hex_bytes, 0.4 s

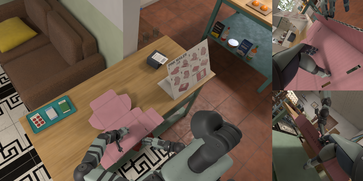R 135 1274 426, -55 82 17, -78 -57 25, 81, tips 13 -10 103, 18 89 104, 4 90 105, -9 84 104. L -24 1286 484, 1 100 2, -66 2 -75, 80, tips 13 6 104, 18 -86 105, 2 -87 105, -10 -87 102. Base. Camera 2120, 4 83 55, 100 -5 0

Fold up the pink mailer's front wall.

72B8FD8C1A157EB8130008008008008008008008008008007EA8437E38008008008068028020638008008008008008008107FF801800800800800800800
